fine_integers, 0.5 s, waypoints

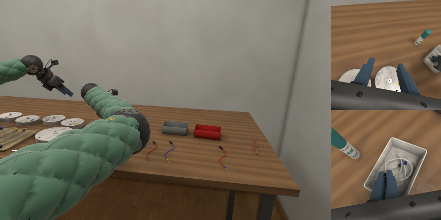R 855 479 37, 62 2 -79, 5 -100 1, 6. L 718 700 163, 71 6 -70, 9 -100 0, 48. Camera 235 -443 432, 69 66 -29, 70 -72 3
85483,47898,3672,-29601,-752,-10199,559,71764,69988,16328,-28699,-1274,-11942,4833

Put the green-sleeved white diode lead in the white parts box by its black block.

85452,47894,3675,-29584,-737,-10156,2059,71777,70001,16313,-28706,-1266,-11942,4833
